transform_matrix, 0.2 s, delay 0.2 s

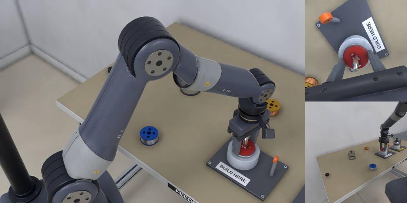R 545 -21 70, 1 0 -100, -99 -17 -1, 56. Base. Camera 49 -527 891, 29 66 -69, 90 -43 -4
matrix: 0.171 -0.985 0.006 0.545 -0.985 -0.171 -0.001 -0.021 0.002 -0.006 -1.000 0.070; gripper: 0.056
base: 0.000 0.000 0.000

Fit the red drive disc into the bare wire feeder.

matrix: 0.162 -0.987 0.005 0.545 -0.987 -0.162 -0.002 -0.021 0.003 -0.005 -1.000 0.070; gripper: 0.072
